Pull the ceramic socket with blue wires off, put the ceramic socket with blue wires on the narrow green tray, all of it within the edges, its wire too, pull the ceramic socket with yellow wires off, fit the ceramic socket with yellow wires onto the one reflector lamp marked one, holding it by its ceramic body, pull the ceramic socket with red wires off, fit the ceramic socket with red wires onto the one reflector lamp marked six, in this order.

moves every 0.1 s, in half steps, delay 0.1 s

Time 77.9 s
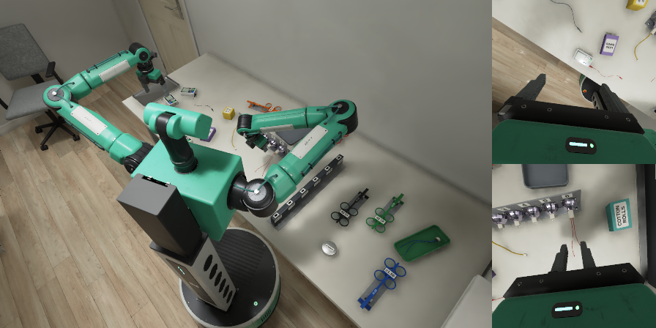C551 R488754474525594522567500426026e561681437 L364708539500600500591500458110e296659475

hold
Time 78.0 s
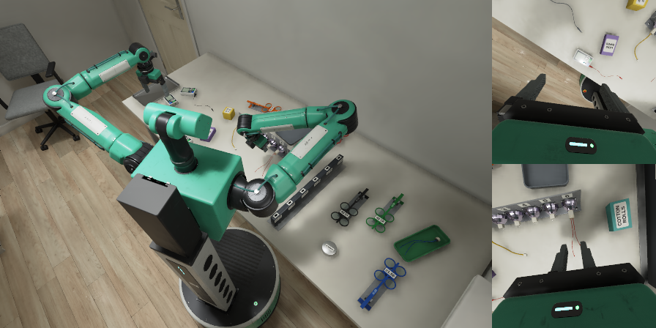C551 R488754474525594522567500426026e561681437 L364708539500600500591500458110e296659475

done
